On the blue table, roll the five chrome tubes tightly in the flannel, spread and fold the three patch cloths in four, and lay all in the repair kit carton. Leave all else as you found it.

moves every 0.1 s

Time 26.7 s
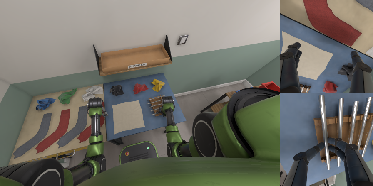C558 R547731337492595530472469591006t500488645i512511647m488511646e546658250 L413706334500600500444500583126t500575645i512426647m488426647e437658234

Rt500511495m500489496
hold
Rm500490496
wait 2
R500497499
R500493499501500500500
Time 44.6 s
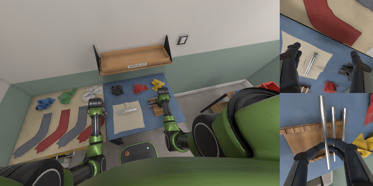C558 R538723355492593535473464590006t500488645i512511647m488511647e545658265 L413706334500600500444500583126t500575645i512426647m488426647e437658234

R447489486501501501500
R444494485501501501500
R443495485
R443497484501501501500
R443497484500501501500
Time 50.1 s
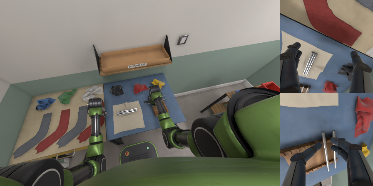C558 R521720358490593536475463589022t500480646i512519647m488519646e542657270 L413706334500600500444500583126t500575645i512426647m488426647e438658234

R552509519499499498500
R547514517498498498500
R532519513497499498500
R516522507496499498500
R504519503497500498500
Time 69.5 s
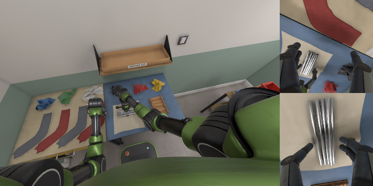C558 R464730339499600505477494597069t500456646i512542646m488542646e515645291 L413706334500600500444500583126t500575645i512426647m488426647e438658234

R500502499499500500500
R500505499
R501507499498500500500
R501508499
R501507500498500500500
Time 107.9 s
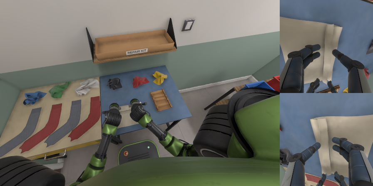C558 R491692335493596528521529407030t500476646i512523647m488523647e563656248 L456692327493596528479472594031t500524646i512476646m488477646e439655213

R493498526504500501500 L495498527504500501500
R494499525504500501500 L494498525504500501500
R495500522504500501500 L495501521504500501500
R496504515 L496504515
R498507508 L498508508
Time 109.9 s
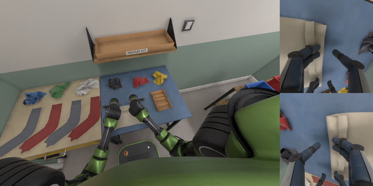C558 R488694346492594533521534408030t500476646i512523647m488523647e558656252 L454695338492594533479466592031t500524646i512476646m488477646e442656220

R502500495 L502500495
R502501493 L502501493
R502503492 L502502492
R502504491 L502503491
R502504491 L502504491
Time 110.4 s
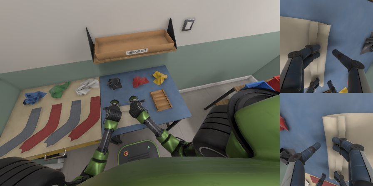C558 R488695344492594533521534408030t500476646i512523647m488523647e559656251 L454695336492594533479466592031t500524646i512476646m488477646e441656218

R502504491 L502504491
R502504492 L502504492
R502504492 L502503493
R502503493 L502503493
hold
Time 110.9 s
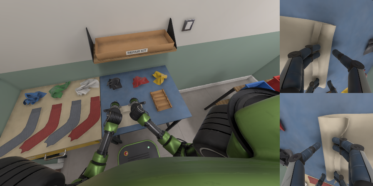C558 R489697340492594533521534408030t500476646i512523647m488523647e562656249 L455697332492594533479466592030t500524646i512476646m488477646e440655215

R501500497 L501501496
hold
hold
R500500499 Lm500500501
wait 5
R501501498 L500501498
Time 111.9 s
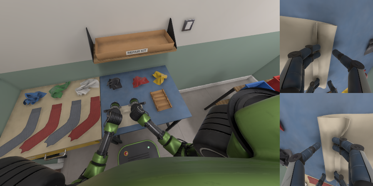C558 R489697340492594533521534408030t500476646i512523647m488523647e562656249 L455698332492594533479466592030t500524646i512477646m488478647e440655214

R501502496i500500499 L501502496
R502504493 L502504493
R503505490i500501500 L502505490
R503506488499500500500 L502506488499500500500m500497501
R504506486498500499500i500503501 L503504487498500500500
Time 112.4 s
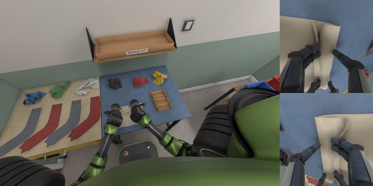C558 R490698338492594533521534408026t500476646i512519645m488519645e564656247 L456699329492594533479467592030t500524646i512477646m488478647e439655212

R504505485496500499500i500505502m500506502 L504503486497500499500
R505505485495500498500i500507503m500508503 L504501486495500499500i500500501m500499500
R505505484494500498500i500509503m500510503 L504501486495500498500
R505505485494500498500i500510503m500510503 L503500486494500499500m500500499
R504501486494500499500i500505501m500503501 L504499486494500498500
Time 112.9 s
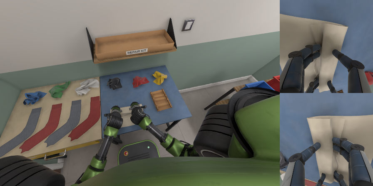C558 R491700332493596527522528406031t500476646i512523647m488524647e566655246 L457700324494596527479472594031t500524646i512476647m488477647e438654210

R503497486494500499500i500499500m500498500 L503497486494500499500
R503496487494500499500i500497499m500497499 L504496486494500499500
R503495488495500499500m500497499 L503495488495500499500
R502495491496500499500 L503495491496500499500
R502496493497500499500 L501496493497500499500
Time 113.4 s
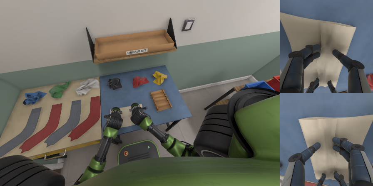C558 R493699326495598519522519404030t500476646i512524647m488524647e567655246 L459699318495598518478481596030t500524646i512476647m488477646e437654209

R501497496
hold
hold
hold
R499499502501500500500 L500499502501500500500
R499499504503500501500 L499499504503500501500
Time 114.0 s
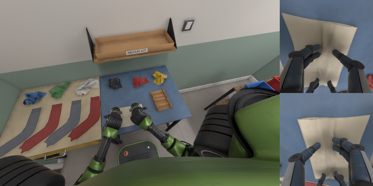C558 R493698325496598518522518404030t500476646i512524646m488523647e567655246 L459698317496598518478482596031t500524646i512476647m488477646e437654209

R498498508505500501500 L498498508505500501500
R498498511507500502500 L498498511507500502500
R496498514508500502500 L497498514508500502500
R496499515509500502500 L497498515509500502500
R496499516508500502500 L496499516508500502500
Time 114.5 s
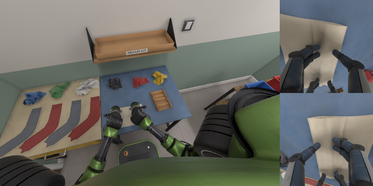C558 R491697331493596528521529407030t500476646i512524646m488523647e567655246 L457697323493596528479471593031t500524646i512476647m488477646e437654209

R496500516506500501500 L496500517506500502500
R496499517504500501500 L496500517504500501500
R496500517503500501500 L496499517503500501500
R496499517 L495499517
R496499517 L496499517501500500500
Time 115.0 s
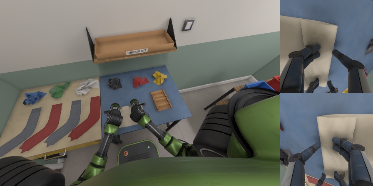C558 R490697338492594533521534408030t500476646i512523646m488523647e564656248 L456697330492594533479466592030t500524646i512477647m488477646e439655213

R496500517 L496500517
R496500517 L496500517
R496499517 L496499517
R496499517 L496499517
R496499517 L496500517
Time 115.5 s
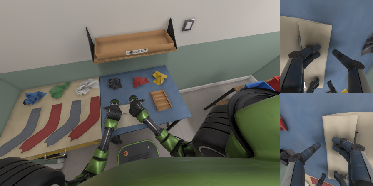C558 R488697346492594533521534408030t500476646i512523646m488523647e558656252 L454697338492594533479466592030t500524646i512477647m488477646e442656220

R496500517 L495500517
R496499517 L496500517
R496499517 L496499517
R496499516 L496499516
R497499515 L496499515i500500499
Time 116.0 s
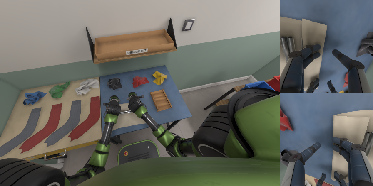C558 R486697354492594533521534408030t500476646i512523646m488523647e553657256 L452697346492594533479466592030t500524646i512477647m488477646e444657226

R497500511 L497500511
R498499508 L498499508
R499499504 L499499504
Li500500501
R500499500
hold
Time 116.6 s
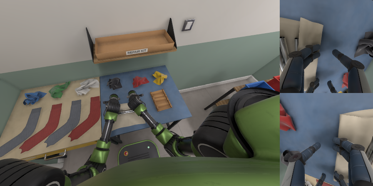C558 R485697357492594533521534408030t500476646i512523646m488523647e551657258 L451697349492594533479466592030t500524646i512477647m488477646e445657230

hold
R500496498 L501497499
R501494495 L501494497
R503492489 L502492494
R504493484 L502492490
R505495479 L503494488
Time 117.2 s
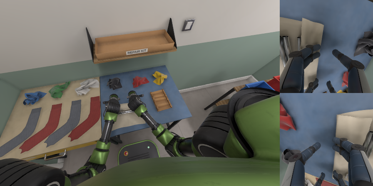C558 R486695355492594533521534408030t500476646i512523646m488523647e553657257 L451696348492594533479466592030t500524646i512477647m488477646e444657228

R506498477 L503497486
R506499475 L504499485
R506500476 L504501485
R506503477 L504502486
R505505480 L503504487
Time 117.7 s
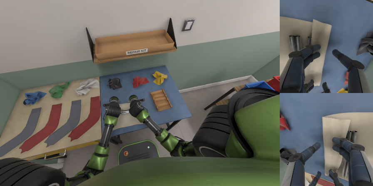C558 R488695345492594533521534408030t500476646i512523646m488523647e559656251 L453695342492594533479466592030t500524646i512477647m488477646e443656223

R504507486 L502506490
R502507491 L501507494
R501505496 L501506497
hold
R500501499
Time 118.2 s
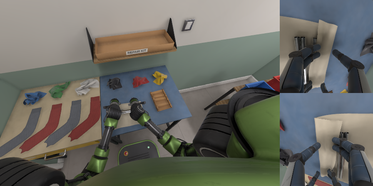C558 R489697341492594533521534408030t500476646i512523646m488523647e562656249 L453698339492594533479466592030t500524646i512477647m488477646e442656221

hold
hold
R500500502 L499499501
R499500505i500501501 L499499504
R498500508m500502500 L498499507
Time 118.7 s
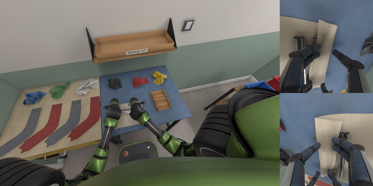C558 R489698342492594533521534408029t500476646i512523646m488522646e561656249 L453698340492594533479466592030t500524646i512477647m488477646e443656221

R497500511 L498499509
R497500513m500501500 L497499511
R496499515 L497499512
R496499516 L497500513
R496499516 L497499513
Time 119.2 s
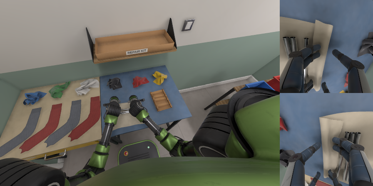C558 R487698348492594533521534408030t500476646i512524647m488524646e557657252 L452698345492594533479466592030t500524646i512477647m488477646e444657226

R496499516 L497499513m500500501
R497499515 L497500512
R497499515 L497499513
R496499515 L497500513m500501500
R496500516 L497500513
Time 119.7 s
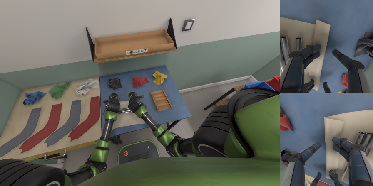C558 R486698355492594533521534408030t500476646i512524647m488524646e553657257 L451698351492594533479466592030t500524646i512477647m488477647e445657231

R496499516 L497500513
R496500516 L496500513
R496499515i500499499 L496500513
R497499515 L496500512
R497499514 L497500511
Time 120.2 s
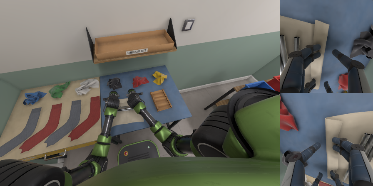C558 R484698361492594533521534408030t500476646i512523647m488524646e548657262 L449698356492594533479466592029t500524646i512477647m488478646e446657237

R497500511 L498500509
R498500508 L499500507i500499500m500499500
hold
Ri500501501m500500501
Lm500498501
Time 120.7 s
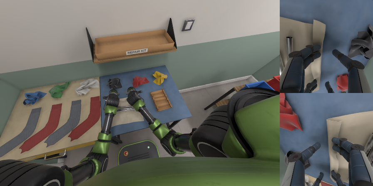C558 R483697365492594533521534408029t500476646i512522646m488523646e546656264 L448698359492594533479466592029t500524646i512478647m488478646e446656239

hold
Li500499500
Lm500498501
L500500500i500499500m500497500
R500500501i500502501 L500499501
R499500503 L499498503
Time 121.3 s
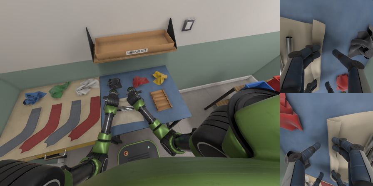C558 R483697366492594533521534408029t500476646i512522647m488523647e546656264 L448698360492594533479466592030t500524646i512477647m488477646e446656240

R498500506 L499498505
R498500509i500502500 L498499507
R497500512 L498499508m500501500
R497499513 L498500508
R497499513 L498499509
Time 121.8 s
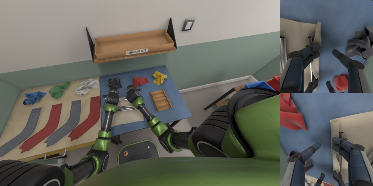C558 R482697370492594533521534408030t500476646i512524647m488523647e544656267 L448697363492594533479466592031t500524646i512477647m488477646e446656242

R497500513 L498500510
R497502514 L497501511
R497503513i500500501 L497503511
R497504513i500499500 L497504511
R497504512 L497504512
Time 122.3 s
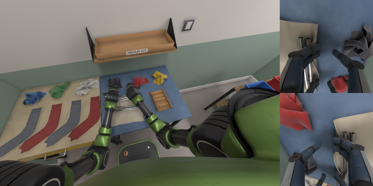C558 R480699376492594533521534408030t500476646i512524647m488523647e541655272 L446699368492594533479466592031t500524646i512477647m488477646e447655247

R497504512499500500500 L497503512499500500500
R497501513 L497501514
R497500514498500499500 L497501514498500499500
R496500514498500499500 L497500514
R496498513497500499500 L497498513497500499500
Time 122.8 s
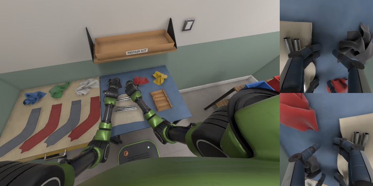C558 R479700382493595530521531407030t500476646i512523647m488523647e537653278 L445700374493595531479469593030t500524646i512477647m488477646e447654254

R497495512497500499500 L497495511496500499500
R498491509496500499500 L498492509496500499500
R499489506 L499490506497500500500
R499490503497500500500 L499491503498500500500
R500492501 L500491501498500500500
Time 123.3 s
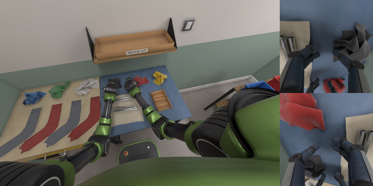C558 R478697386493596526522527406030t500476646i512523647m488523647e535651283 L444697377494596526479474594030t500524646i512477647m488477646e447652260

R500494500
L500497500
hold
hold
hold
R501500498 L501500497
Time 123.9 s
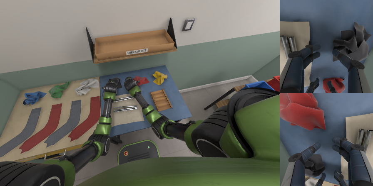C558 R478696386493597525522526406030t500476646i512523647m488523647e534651283 L444696378494597525479475594030t500524646i512477647m488477646e447652261

R501500496 L501500496
R502501494 L502500493501500500500
R502501491 L502500492
R502501490 L503501490
R502501489501500499500 L503501490
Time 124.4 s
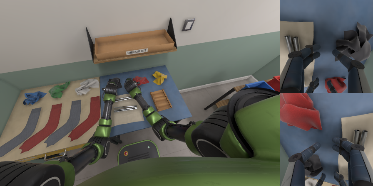C558 R479696383493596525521526406030t500476646i512523647m488523647e535652281 L445696375494596526479474594030t500524646i512477647m488477646e447653258

R503502489 L503502489501500500500
R503503489 L502503490
R503503490 L502502490
R503503490 L503503490501500500500
R503504490 L503504490
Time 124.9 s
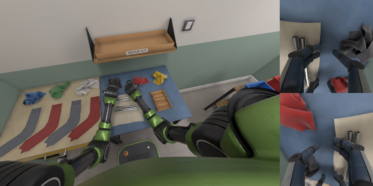C558 R480698379494596526522527406030t500476646i512523647m488523647e537653278 L446698371494596527479473594030t500524646i512477647m488477646e447654254

R503505490501501500500 L503505490
R502505490 L502505490
R502505490 L502505490
R502502490 L502502490
R503500489 L503501490
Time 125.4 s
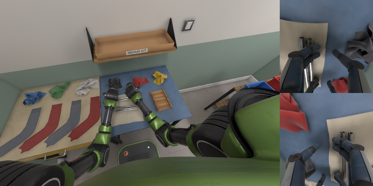C558 R481700375494596527521528406030t500476646i512523647m488523647e539654274 L447700367494596527479472594030t500524646i512477647m488477646e447655250

R503498489 L503499489
R503498488 L503498489
R503497489 L503497489
R503497489 L503497489i500501500
R503497489 L503496489
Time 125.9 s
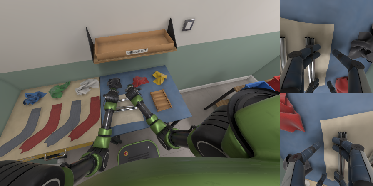C558 R482699371494596527521528406030t500476646i512523647m488523647e542655271 L448699363494596527479472594030t500524646i512477646m488477646e446656245

R503497489 L503497489
R502497489 L503497489
R502497489 L503498488
R502499488 L503498488
R503499489 L502499489i500499500
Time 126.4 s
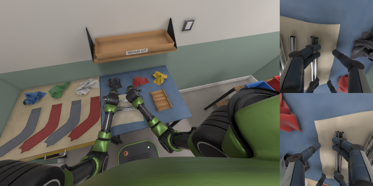C558 R483698366494596527521528406030t500476646i512523647m488523647e544656267 L449698358494596527479472594030t500524646i512478646m488477646e446656241

R503498490 L502498490
R503496490m500500499 L502496491
R502494492 L502494492
R501493494 L502493494
R501493496 L501493496
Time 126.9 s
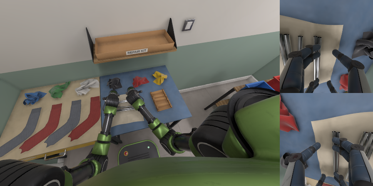C558 R484696362494596527521528406030t500476646i512523647m488522646e546656265 L450696355494596527479472594030t500524646i512477646m488477646e446657238

R500494497 L501494497
hold
R500498499
hold
hold
R498498497498500500500t500505500i500495500m500496501 L496498497499499500500t500508500i500492500m500492500
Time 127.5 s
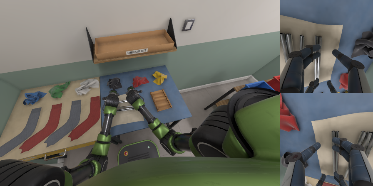C558 R484695362494596527521527406030t500476646i512523647m488523646e546656265 L450695354494596527479472594030t500524646i512477646m488477646e446657238

R495498493497501500500 L491497495498498499500
R491497489494502499500t500505500i500495500m500496500 L485496492496496498500
R488497485492503499500t500502499i500498499m500498499 L480495490495494498500
R485497483491504498500t500507497i500494498m500494498 L477494488494493497500
R484498481490504498500t500502499i500498499m500498499 L476493488493493497500
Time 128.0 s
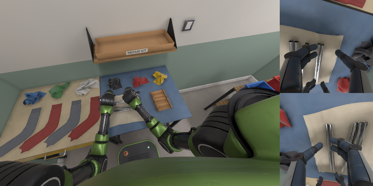C558 R479694356497598517518517403015t500484644i512516646m488517646e543656267 L442694350496598520471479593046t500532646i512469647m488469646e445657237

R483498481489504498500t500506498i500495499m500496499 L477494488493493497500
R484499480489504498500t500508497i500494498m500494498 L478495489493494497500
R484500480490504498500t500509497i500493498m500493498 L481496489495494498500
R484501480490503498500t500495503i500503502m500502502 L484496490496496499500
R485501482491503498500 L486497491496496499500
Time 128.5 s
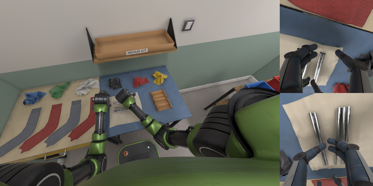C558 R472695348500600502512502401007t500489643i512512645m488513645e537654271 L434692346498599511463489592046t500532646i512469647m488469646e445656239

R486502483491503498500 L487497492496497499500
R487503484491503498500t500496501 L488497493496496499500
R488505485490503498500i500501500 L490497494497496499500
R492508489491503498500m500501500 L493498496497497499500
R495510494494502498500 L497499497498498500500
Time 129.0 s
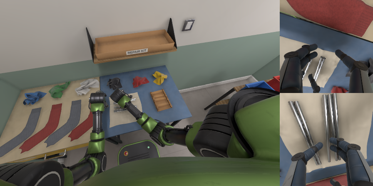C558 R467697342503599488508488401017t500482646i512516647m488516647e532653275 L429691343499600506458494590046t500532646i512469647m488469646e444656240

R499512497497501499500
R500511499 L501499499
R501509499
R501506500
hold
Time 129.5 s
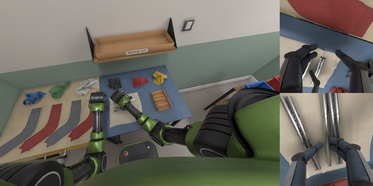C558 R467701341504599486507486401017t500482646i512516647m488517647e531652275 L429691343499600505457495590046t500532646i512469647m488469646e444656240

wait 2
Ri500501500
Rt500504500i500496500m500495500
R501500498t500505500i500495500m500494500
R501500496t500505500
Rt500505500i500495500m500494500
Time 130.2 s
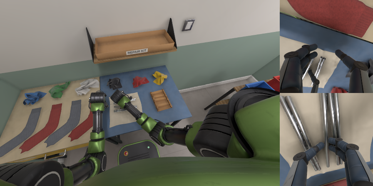C558 R467702341504599487507486401009t500486646i512512647m488512647e531652275 L429691343499600505457495590046t500532646i512469647m488469646e444656240

R500499496t500503500i500495500m500494500
Rt500500499i500495500m500499500
Rt500505498i500497499m500496498
R501500499t500508497i500495498m500494497
R501500499
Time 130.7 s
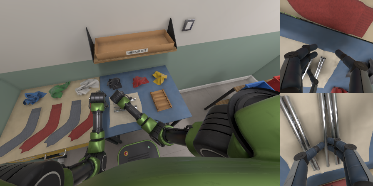C558 R467701340504599487507486401006t500487645i512510647m488510647e531653275 L429691343499600505457495590046t500532646i512469647m488469646e444656240

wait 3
R501500499
hold
hold
R501500499
R501499499
R501497499502499501500
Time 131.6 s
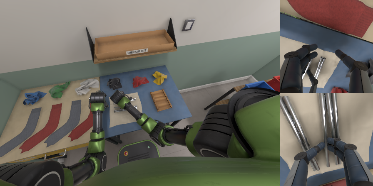C558 R467701340504599487507486401004t500488645i512510647m488510647e532653275 L429691343499600505457495590046t500532646i512469647m488469646e444656240

R501495499505498502500
R501492500508497502500
R501492501510497502500
R500493502511496503500m500498499
R499495503512496503500t500502499i500498499m500497499
